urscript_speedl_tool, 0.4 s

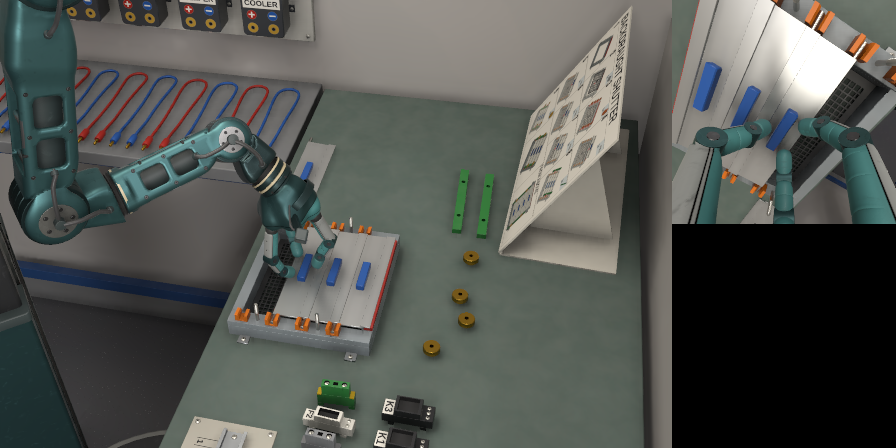R -92 962 1019, 12 99 -3, -96 12 24, 35, tips 0 -25 152, 23 13 153, -23 13 153. Base. Camera 1022, -2 66 75, 100 4 0

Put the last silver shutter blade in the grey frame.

speedl(in_tool([-0.116, 0.020, -0.104, -0.05, -0.02, -0.13]), a=5)
rq_move(197)
set_thumb([0.000, 0.000, 0.000])
set_index([-0.007, -0.004, -0.001])
set_middle([0.009, -0.006, -0.003])
set_base([0.000, 0.000, 0.000])
